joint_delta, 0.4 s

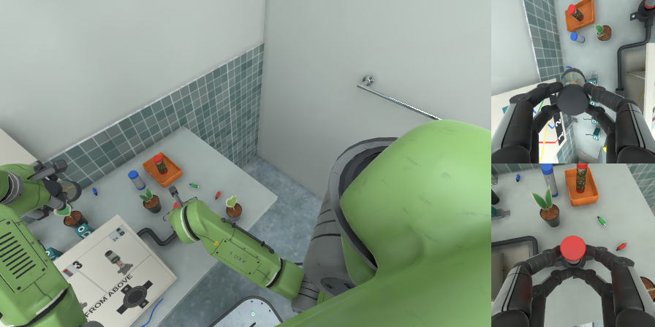R joints -28 -32 41 103 136 95 -94, 466 -64 135, 58 2 -81, 4 -100 0, 27, tips 18 -21 147, 18 22 147, -18 6 142, -18 -6 142. L joints -3 -14 80 73 129 136 133, 570 168 359, 54 -4 -84, -84 -2 -54, 29, tips 18 22 145, 18 -23 145, -18 -22 146, -18 23 146. Torso joints 775. Base. Camera 93 -43 814, 49 -35 -80, -58 -81 0

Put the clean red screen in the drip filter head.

R500500493498504489507485t500515494i500478492m500496498r500504498 L500500500500500500500485t500476489i503535484m503535483r503465484 B500500500
